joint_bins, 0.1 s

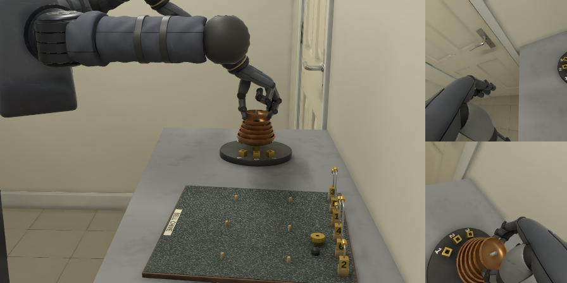R joints 93 45 -99 112 52 -77 85, 562 -173 113, 1 0 -100, 98 -19 1, 47, tips 16 16 124, 24 78 125, 6 77 125, -10 43 56, -22 42 51. L joints 94 39 -73 122 66 -99 78, 484 105 247, 0 0 -100, -100 0 0, 96, tips 15 12 123, 21 -106 124, 4 -106 125, -13 -107 122, -28 -104 102. Torso joints 695. Base. Camera -248 -1460 491, 45 85 -29, 88 -47 0

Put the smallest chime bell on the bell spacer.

129 128 129 128 129 127 128 86 128 124 128 129 131 128 128 131 129 128 128 128 128 128 128 128 128 128 128 128 128 128 255 128 128 128 128 128 128 128 128 128 128 128 128 128 128 128 128 128 128 128
